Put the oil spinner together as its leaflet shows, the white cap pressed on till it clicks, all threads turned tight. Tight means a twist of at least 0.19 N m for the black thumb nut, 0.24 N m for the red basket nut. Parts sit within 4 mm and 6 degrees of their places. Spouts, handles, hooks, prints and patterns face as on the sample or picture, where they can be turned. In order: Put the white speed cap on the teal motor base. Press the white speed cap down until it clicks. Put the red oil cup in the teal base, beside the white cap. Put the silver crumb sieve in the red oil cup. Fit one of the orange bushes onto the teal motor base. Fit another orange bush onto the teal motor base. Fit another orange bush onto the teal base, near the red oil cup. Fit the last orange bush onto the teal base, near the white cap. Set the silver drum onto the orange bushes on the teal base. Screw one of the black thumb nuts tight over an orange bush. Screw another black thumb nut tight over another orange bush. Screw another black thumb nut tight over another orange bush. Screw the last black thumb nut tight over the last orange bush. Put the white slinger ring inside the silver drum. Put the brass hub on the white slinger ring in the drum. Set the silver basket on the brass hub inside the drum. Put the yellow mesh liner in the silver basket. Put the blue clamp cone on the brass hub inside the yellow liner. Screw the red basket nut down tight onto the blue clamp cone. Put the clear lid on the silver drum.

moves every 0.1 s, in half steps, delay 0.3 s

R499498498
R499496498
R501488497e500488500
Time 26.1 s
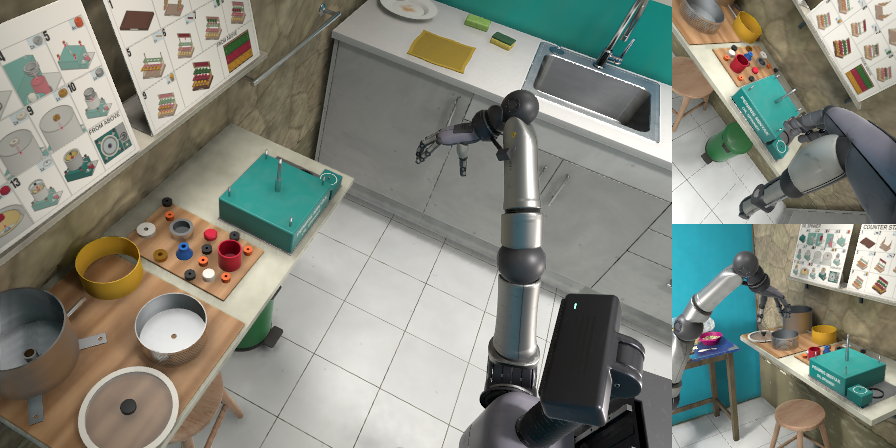C548 R585671453500600500404500529081t513490603i518589604m503590605r489590602e619677396

R501476497e499476498
R501460497e498458496
R498446496e501450502
R498434496e505448513
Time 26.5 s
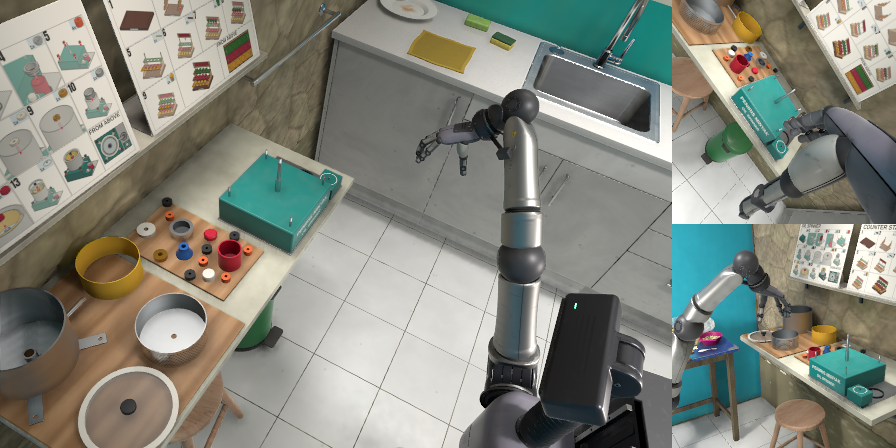C548 R585670453500600500404500529081t513490603i518589604m503590605r489590602e619677397

R499430498e507450521
R502430499e507450521
R500436500e505446513
R499438498e501444506
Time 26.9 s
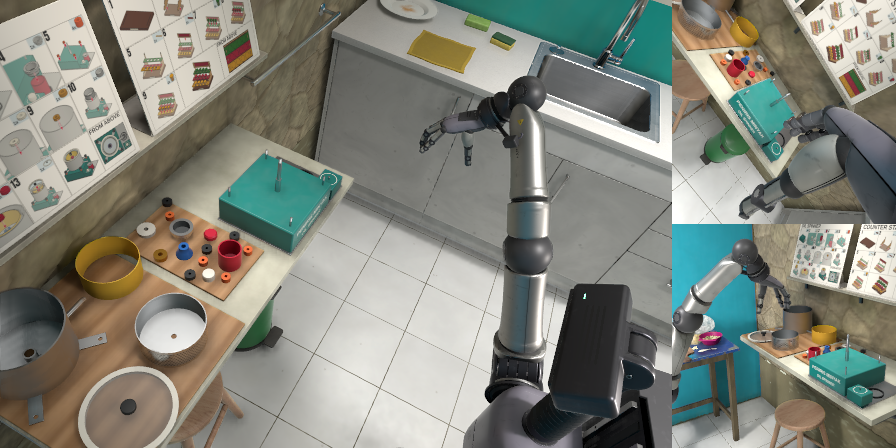C548 R585663453500600500404500529081t513490603i518589604m503590605r489590602e619670397

R498440496e501442502
R500442496e498440496
R499442498e499442498
R501442497e499442498
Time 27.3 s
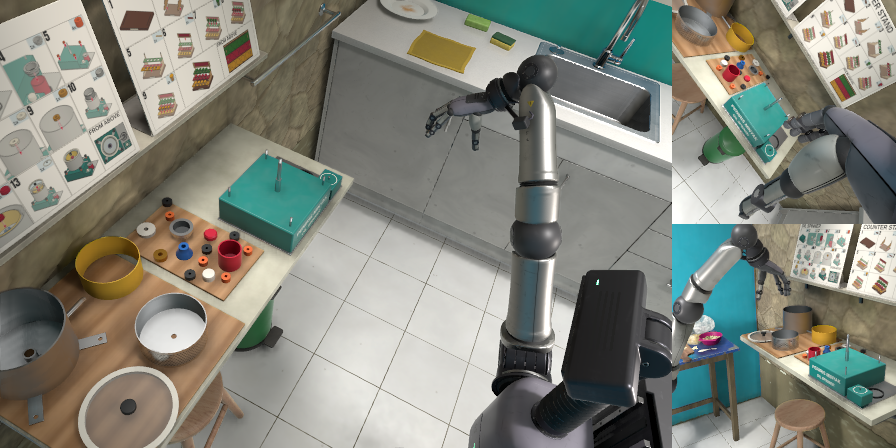C548 R585652453500600500404500529081t513490603i518589604m503590605r489590602e620662400

R499440498e502444504
R499442498e501444502
R499442498e500442500
R501442497e499442498
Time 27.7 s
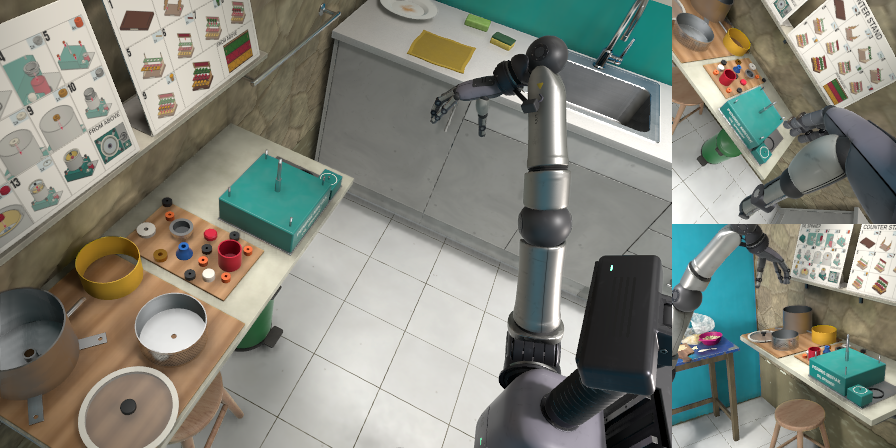C548 R585642453500600500404500529081t513490603i518589604m503590605r489590602e620652399

R500442496e499442498
R500444496e498442496
R498444496e499444498
R499446498e499442494
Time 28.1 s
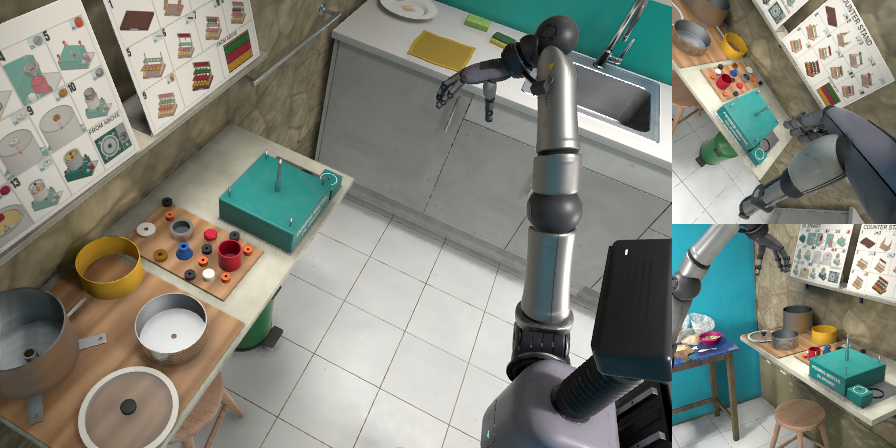C548 R585633453500600500404500529081t513490603i518589604m503590605r489590602e620643399

R499452498e496438484
R499462498e494444481
hold
R500488496
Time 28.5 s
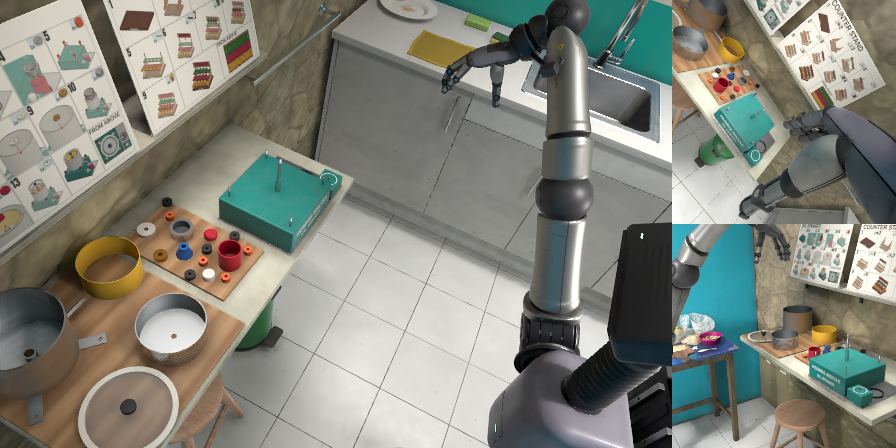C548 R585625453500600500404500529081t513490603i518589604m503590605r489590602e620634399

hold
hold
hold
E504512
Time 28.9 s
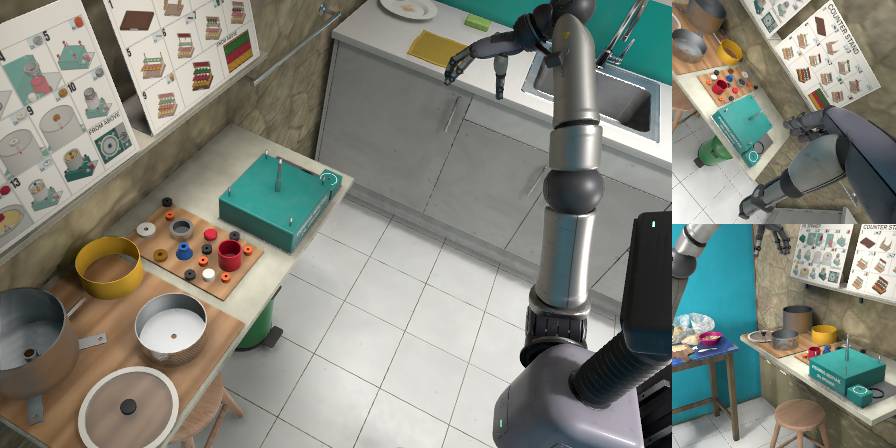C548 R585621453500600500404500529081t513490603i518589604m503590605r489590602e619627396

E509531
E514546
E513544
hold
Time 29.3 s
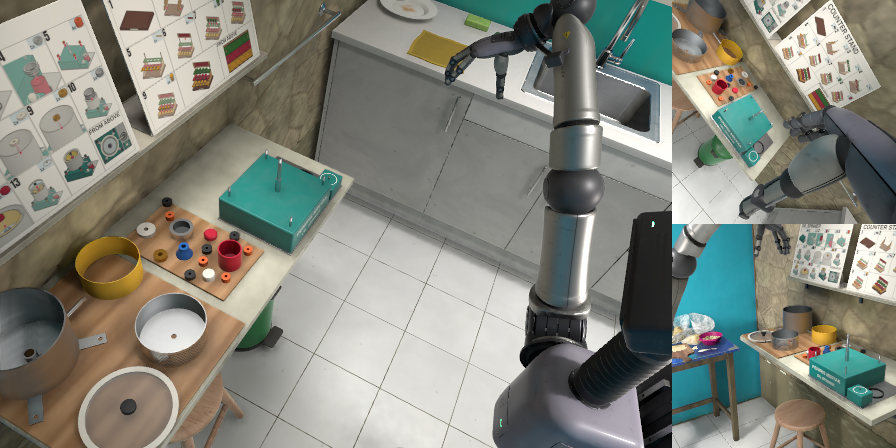C548 R585621453500600500404500529081t513490603i518589604m503590605r489590602e619627396

hold
hold
hold
hold
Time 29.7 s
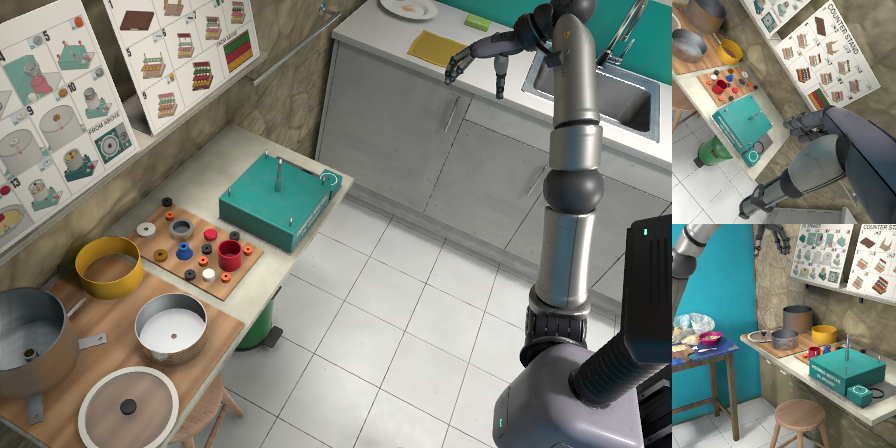C548 R585621453500600500404500529081t513490603i518589604m503590605r489590602e619627396

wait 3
R497500499501498502500
R494504501501494502500
R491510504503488505500
R486516507502482508500
R480522509503476510500
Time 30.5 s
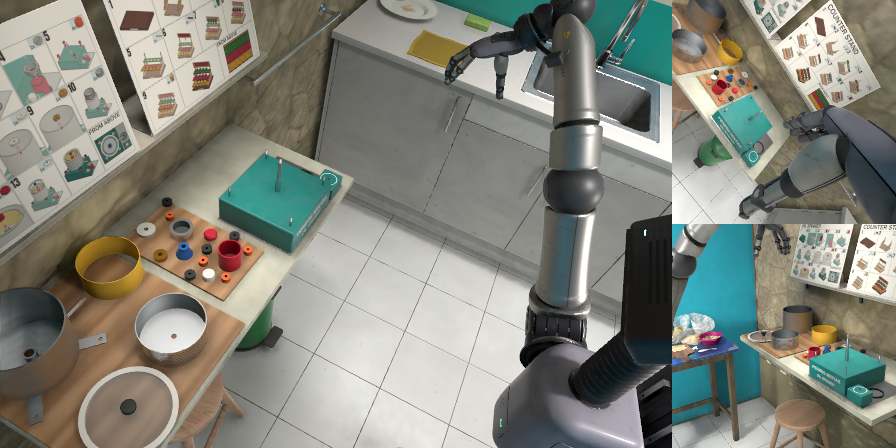C548 R585621453500600500404500529081t513490603i518589604m503590605r489590602e619627396

R474528510504470513500
R466536512506466517500
R459542511508462521500
R452548510508458525500
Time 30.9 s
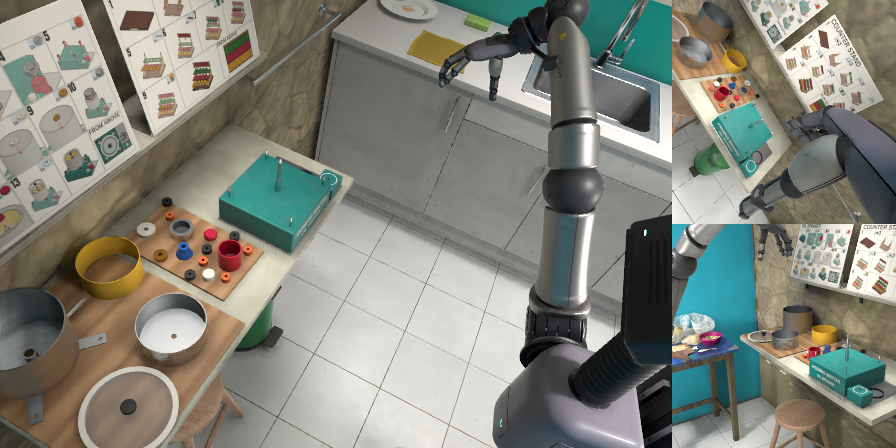C548 R583623455496600501402496521081t513490603i518589604m503590605r489590602e619627397

R444554509508456527500e503502505
R438562505510454531500e505502506
R430570498514452533500e504500505
R422576491515452537500e502502504
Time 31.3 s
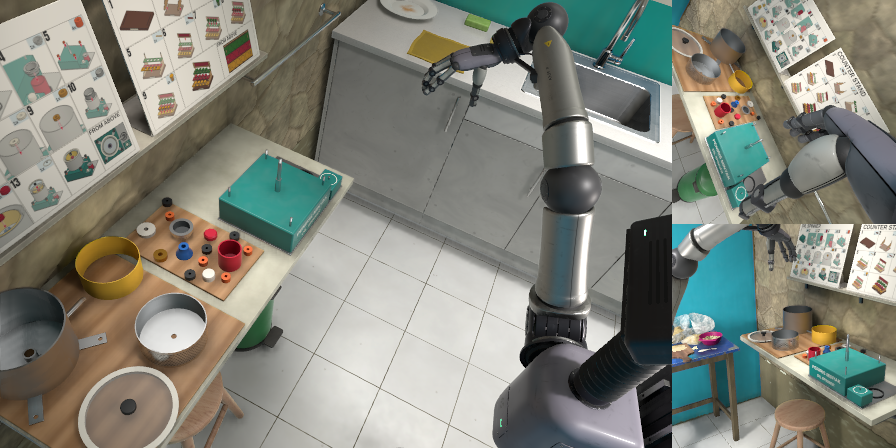C548 R576631457484599502401484498081t513490603i518589604m503590605r489590602e618628397

R414582479517454541500e502502504
R410586470519456544500e503502505
R409588459520458546500e503502505
R412584451523460549500e506502508
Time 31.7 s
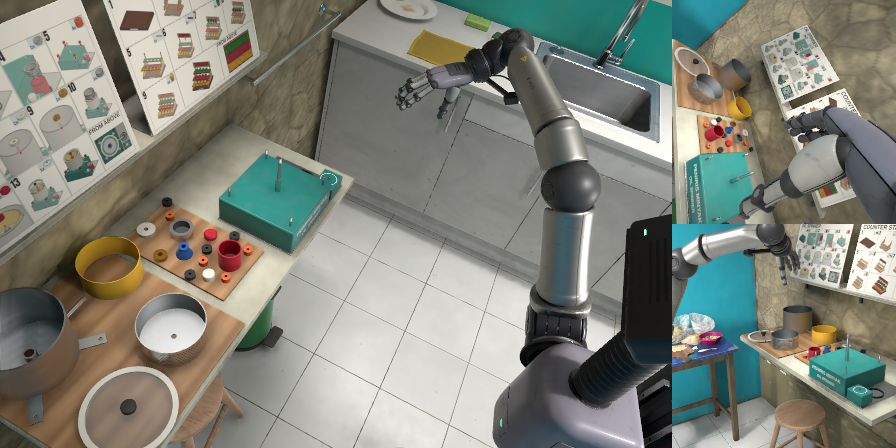C548 R564642457465594502410468471081t513490603i518589604m503590605r489590602e619628397

R417578442527464551500e509502509
R421570436532468553500e512502512
R425562427535472554500e514502511
R430556418537476553500e517502512
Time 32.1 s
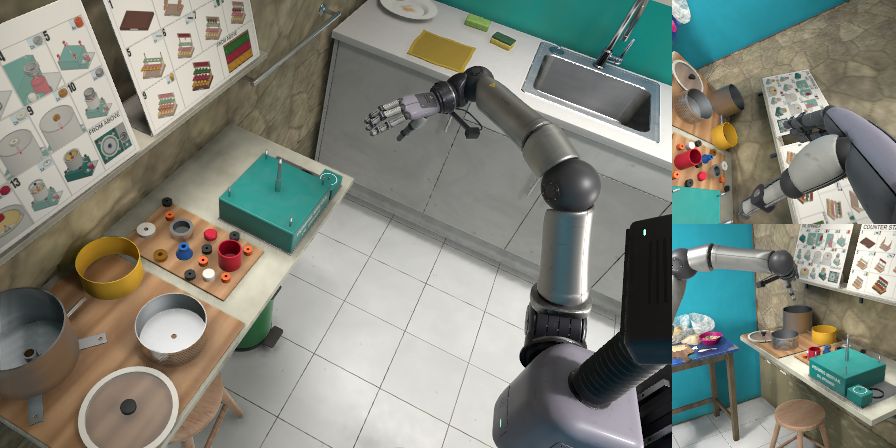C548 R549655452443582501430452448081t513490603i518589604m503590605r489590602e619628398

R434552409537480553500e519502513
R438546399540486552500e519502513
R442540393544490550500e518500509
R445532393551498547500e512498503
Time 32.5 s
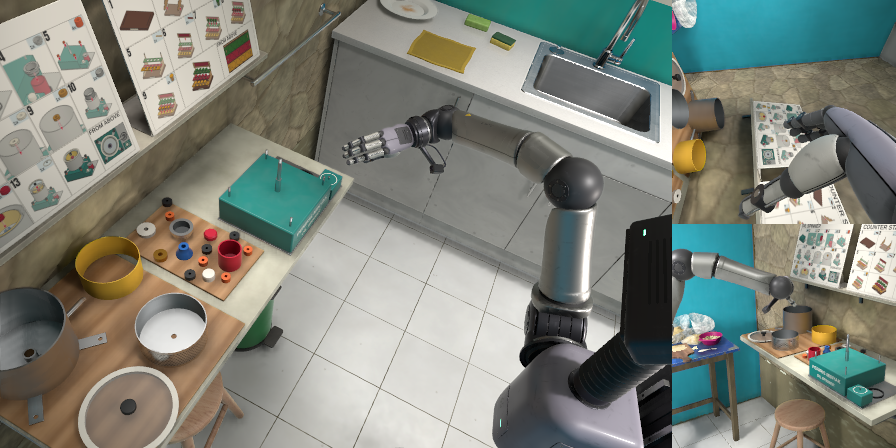C548 R537665441421561504455446429081t513490603i518589604m503590605r489590602e621628400

R444522401557506541500e505496493
R442516412566514535500e496492482
R441514424573520527500e488490470
R446516433580524519500e482486462
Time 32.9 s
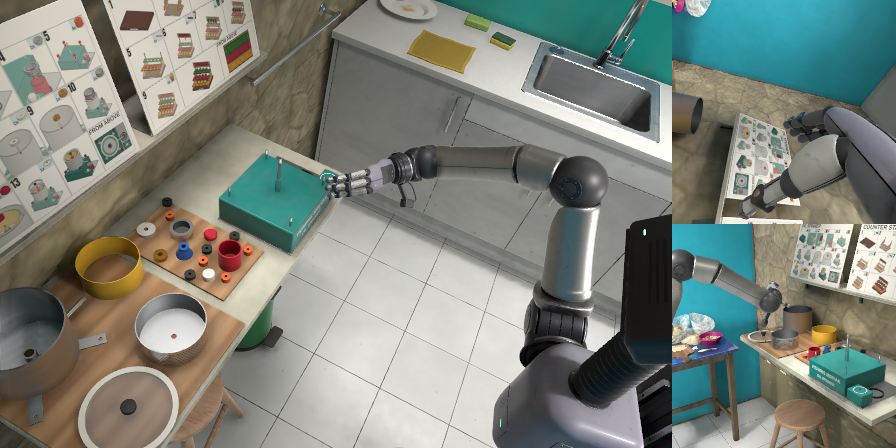C548 R528670427408539510471452417081t513490603i518589604m503590605r489590602e624628401

R453526438584526509500e478486455
R462536439587524501500e479486452
R471552434588518489500e477490451
R478572426588512476500e474494455
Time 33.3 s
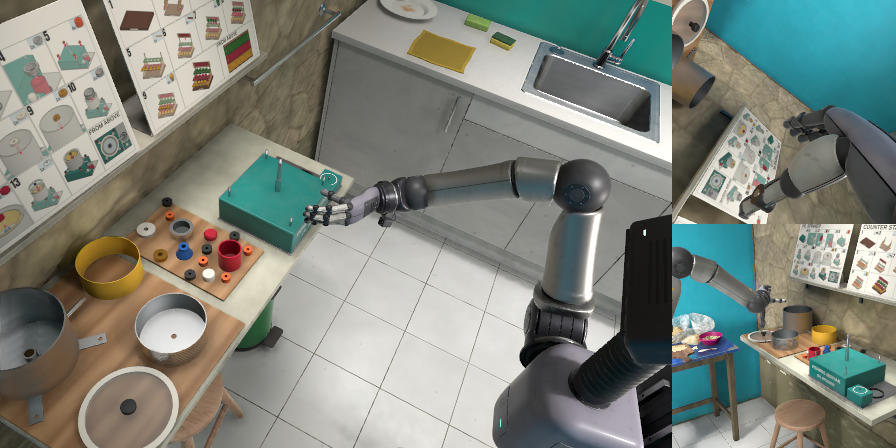C548 R518672415405516529469480407081t513490603i518589604m503590605r489590602e623627397

R481600414579504458500e466500470
R481624405556496440500e455512499
R479630401524492429500e447526532
R483620408496492427500
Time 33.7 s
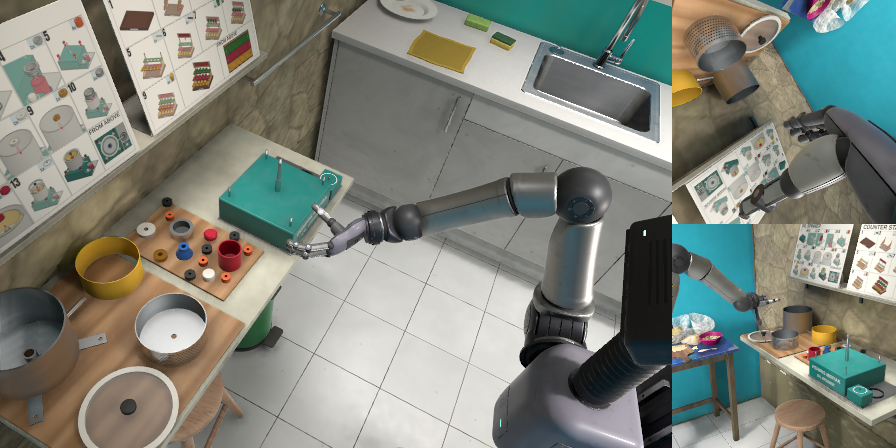C548 R513679406410501543458525413081t513490603i518589604m503590605r489590602e619625390

R490598418479496428500
R500576431471500430500
R512556441468502433500
R521540452469504435500e466566578
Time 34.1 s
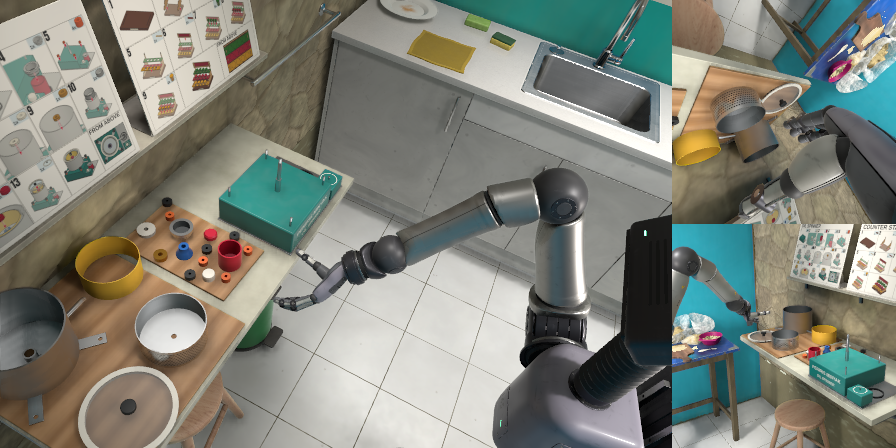C548 R509701389414527543477555419081t513490603i518589604m503590605r489590602e611628391

R528526462471502439500e472566571
R534512475472502440500e476566567
R538502486473502444500e480564560
R543494497472502447500e487562555
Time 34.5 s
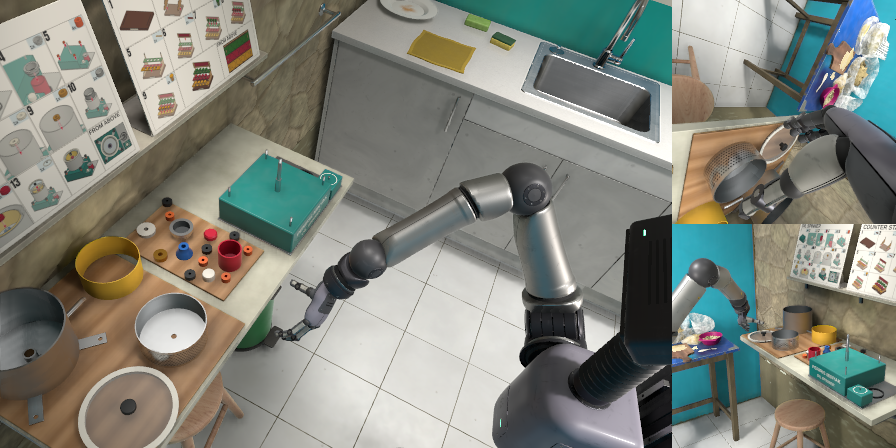C548 R511712380431562536495545411081t513490603i518589604m503590605r489590602e604637403

R546488507474500450500e491560551
R545482516475500452500e493556546
R546478522478498455500e496554542
R544476528480498459500e499550536
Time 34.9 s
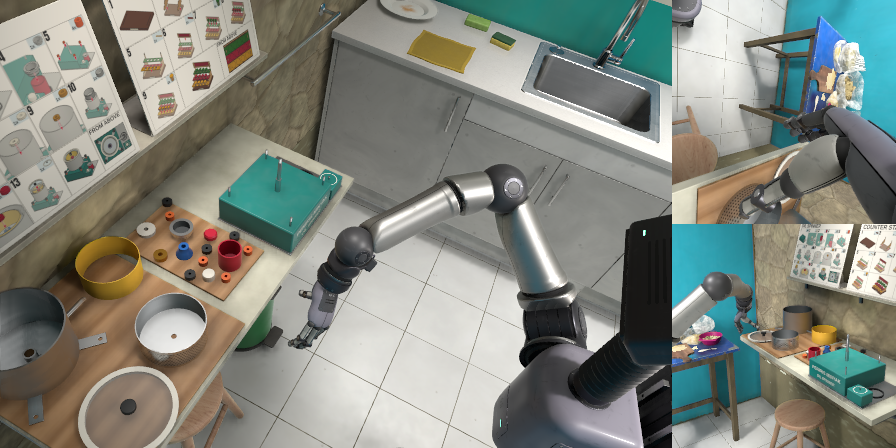C548 R518713377454585525506531405081t513490603i518589604m503590605r489590602e601647413

R543476530483498464500e502546532
R542478533483498468500e505542529
R540478532484498472500e506536526
R535480532486498476500e506532522
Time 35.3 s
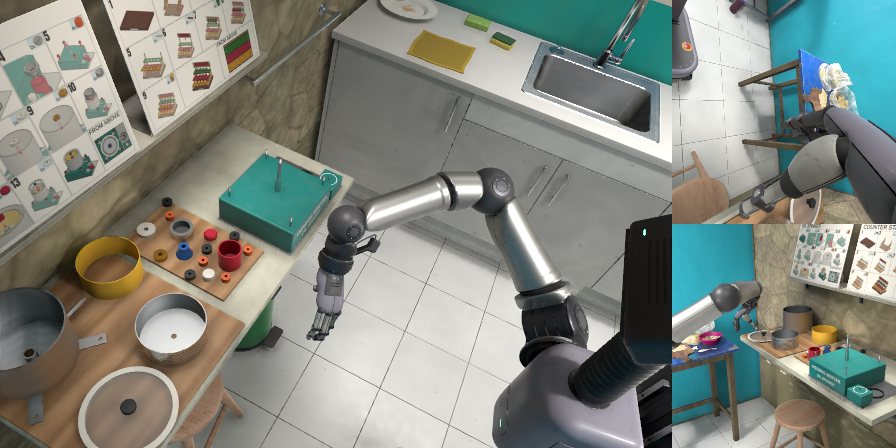C548 R526710381475596514512517402081t513490603i518589604m503590605r489590602e600655420

R532482529490498478500e504528518
R528486526491498480500e505524515
R524488522492498484500e503520512
R519490517494498487500e504514509
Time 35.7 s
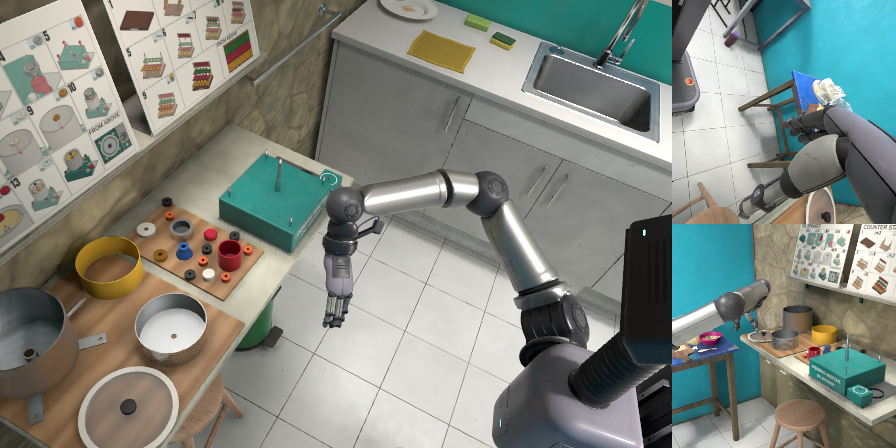C548 R532707386490599505515506401081t513490603i518589604m503590605r489590602e601662424

R514492511e503510507
R509494505498500496500
hold
R502498499
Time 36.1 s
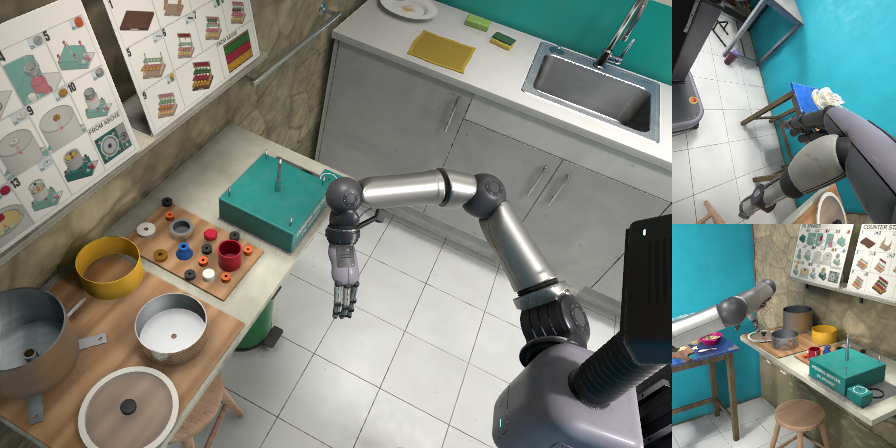C548 R536706390499600501517501401081t513490603i518589604m503590605r489590602e602665427

hold
hold
hold
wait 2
R502498495
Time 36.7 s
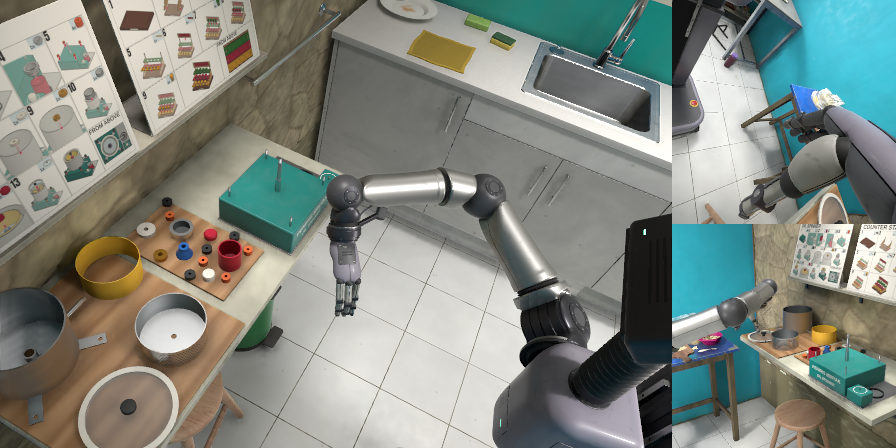C548 R537705390500600500516500401081t513490603i518589604m503590605r489590602e602666427

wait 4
R501498497
Ri501500500r500493501
Rm501500500r500468497
Ri502500500m502500500r501447476
Rr502454458
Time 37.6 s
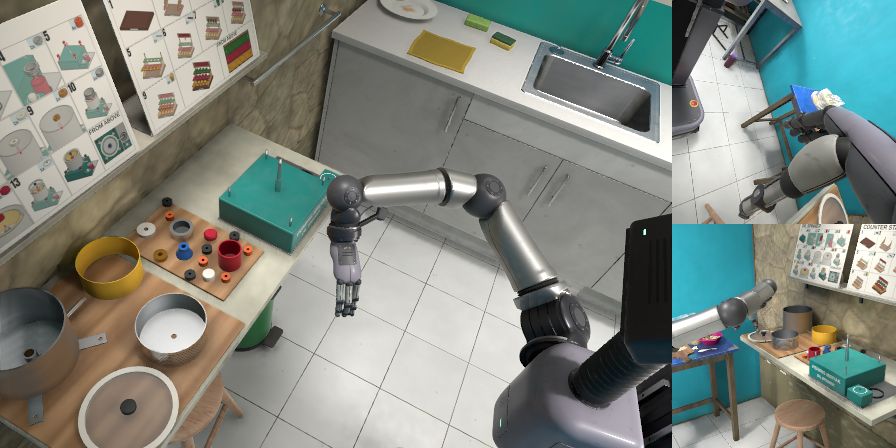C548 R537705390500600500517500401081t513490603i518589604m503590605r489590602e602666427

Rr501476461
R501498497
Rr501499493
Rr501500495
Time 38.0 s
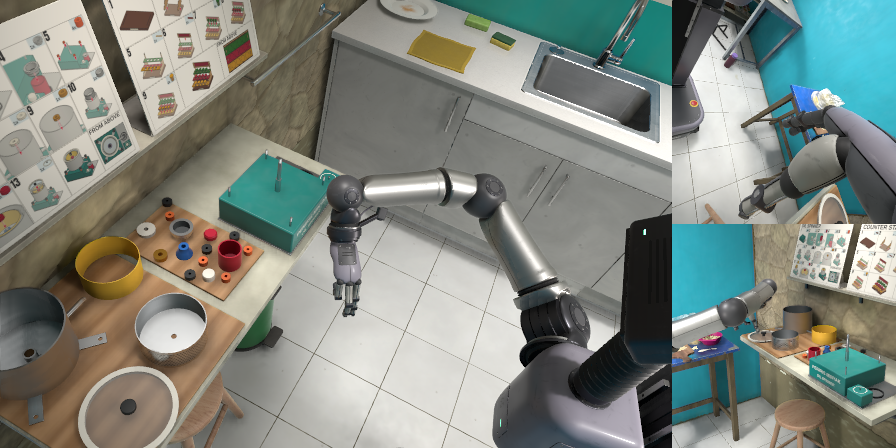C548 R537705390500600500517500401081t513490603i519589604m505590605r491538581e602666427

B502501499
B508504496
B517508491
B527513485
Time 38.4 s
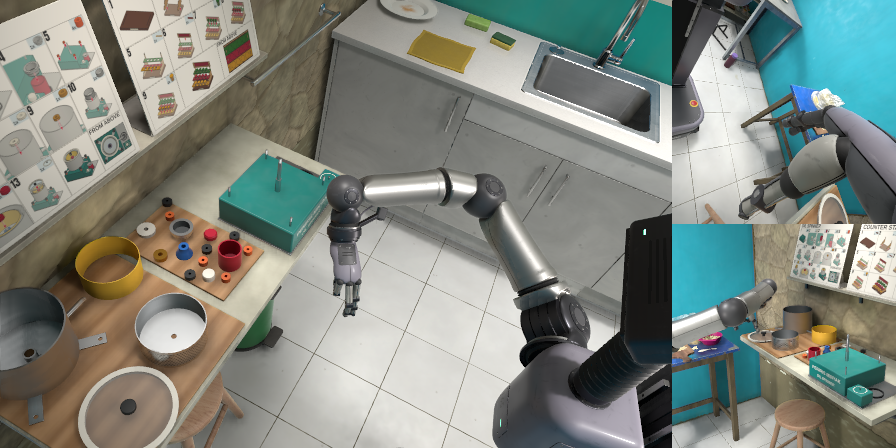C548 R537705390500600500517500401081t513489603i520589604m505590605r492533559e602666427

B536517480
B543520476
B550523473
B556526469
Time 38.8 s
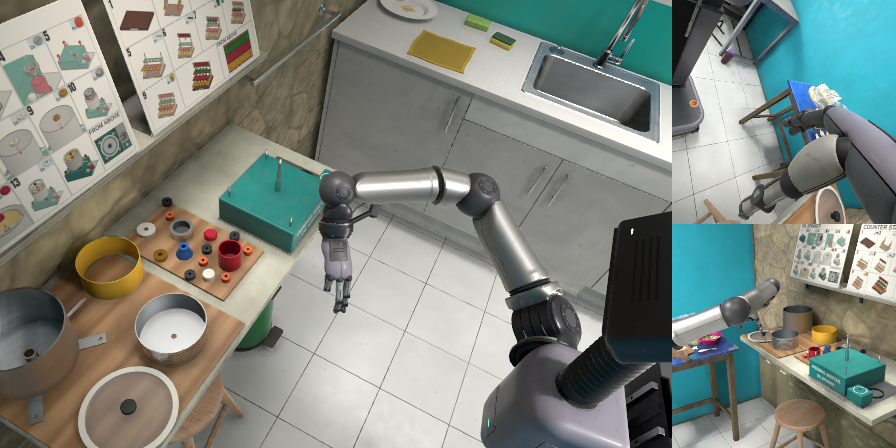C548 R531705392499600500513500401081t513489603i520589604m505590605r492533556e598666427

B560528467
B563529465
B565529464
B566529463
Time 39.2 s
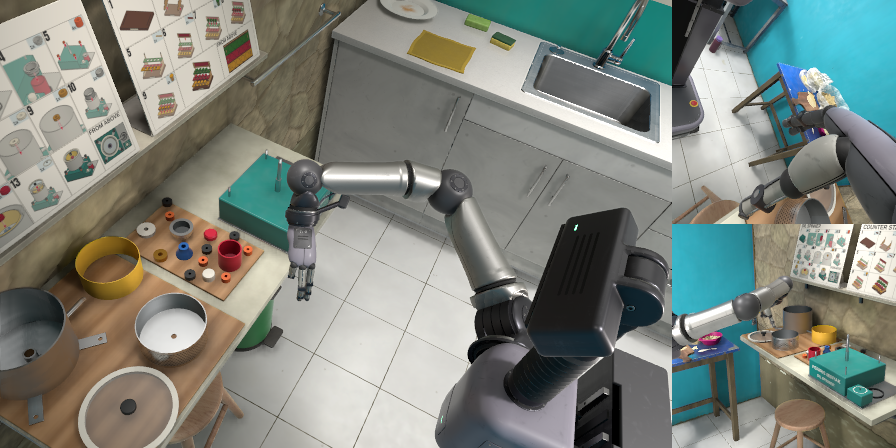C548 R513705398500600500505500400081t513489603i520589604m505590605r492533556e584666427

B565529464
B562529466
B558527468
B553524471
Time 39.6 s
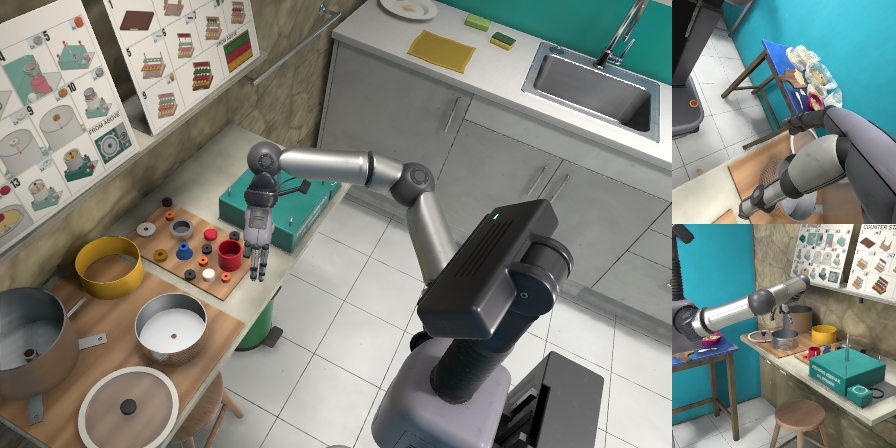C548 R491705408500600500495500400081t513489603i520589604m505590605r492533556e565666429

B547522474
B540519478
B532515482
B523511487
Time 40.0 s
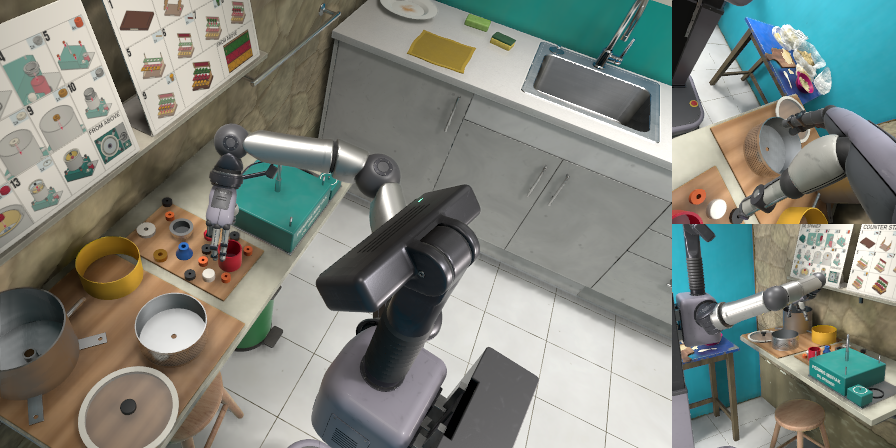C548 R473705417500600500486500401081t513489603i520589604m505590605r492533556e548666433

B514507492
hold
hold
hold
